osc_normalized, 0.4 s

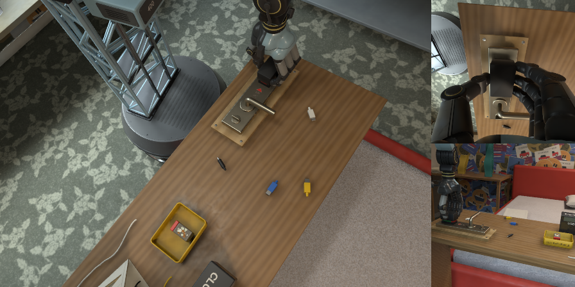R 563 -64 865, 0 0 -100, 98 -20 0, 42, tips 0 -35 176, 30 30 178, 0 30 178, -30 29 178. Camera 742 -608 1626, -27 31 -91, 90 42 -13

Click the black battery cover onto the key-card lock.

[0.000, 0.000, -0.045, 0.000, 0.000, 0.000, 0.65, 0.000, 0.000, 0.000, 0.000, 0.000, 0.000, 0.000, 0.000, 0.000, 0.000, 0.000, 0.000]
